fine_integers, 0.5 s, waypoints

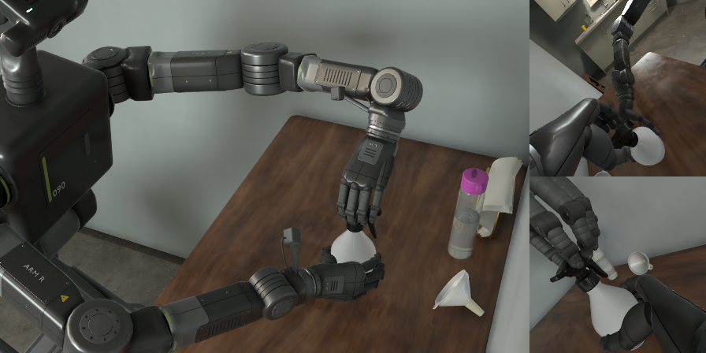R 625 146 66, -10 92 -39, 99 11 0, 79, tips 15 0 125, 21 94 126, 4 94 125, -13 92 122, -27 92 108. L 626 148 193, 0 0 -100, 13 99 0, 41, tips 16 -19 124, 22 -76 125, 3 -74 125, -12 -73 122, -28 -74 110. Camera 864 -711 990, -34 69 -63, 91 41 -4
62516,14605,6602,-14030,-15578,-9259,7948,1502,-33,12454,2130,9398,12565,396,9432,12549,-1308,9208,12224,-2726,9157,10799,62574,14822,19252,-2063,-31321,1,4111,1576,-1919,12379,2191,-7620,12521,333,-7440,12520,-1236,-7290,12197,-2783,-7375,10964

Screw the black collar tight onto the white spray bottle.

62434,14660,6618,-14026,-15579,-9277,6458,1506,3200,12266,2035,7704,12649,459,8473,12532,-1298,8810,12216,-2718,9234,10847,62421,14899,21832,11875,-29097,35,4471,1476,-1716,12429,2111,-7694,12578,413,-7723,12501,-1232,-7749,12184,-2780,-7947,10957
